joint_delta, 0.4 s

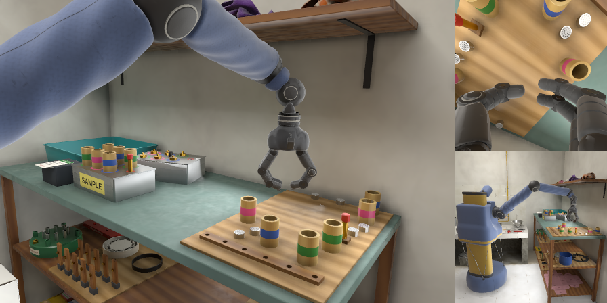R joints 21 131 -61 71 -69 46 0, 155 -1105 101, 2 -3 -100, 62 78 -1, 21, tips 0 -23 159, 15 21 160, -15 21 160. Torso joints 391. Base. Camera -522 -526 372, 85 -49 -19, -50 -87 2

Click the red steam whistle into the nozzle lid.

R542499411443480516557501t500500500i500500500m500500500 B500500500
